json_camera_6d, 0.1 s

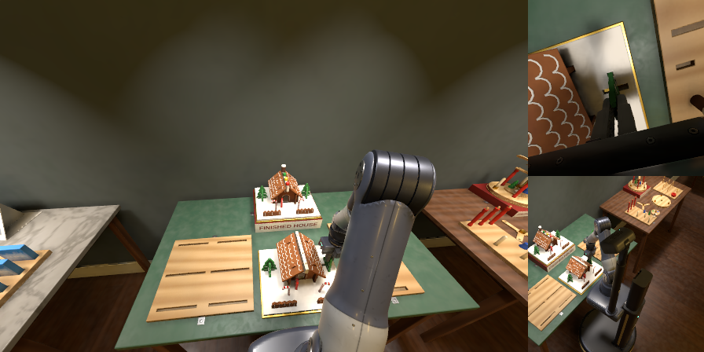R 272 339 729, -1 80 59, 100 -5 7, 8. Base. Camera 782, 0 -81 -59
{"arm": {"position": [0.272, 0.339, 0.729], "rotation": [-0.086, -0.592, 0.801, 0.996, -0.047, 0.072], "gripper": 0.008}, "base": [0.000, 0.000, 0.000]}

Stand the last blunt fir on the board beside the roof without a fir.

{"arm": {"position": [0.272, 0.339, 0.731], "rotation": [-0.089, -0.582, 0.808, 0.996, -0.054, 0.071], "gripper": 0.007}, "base": [0.000, 0.000, 0.000]}
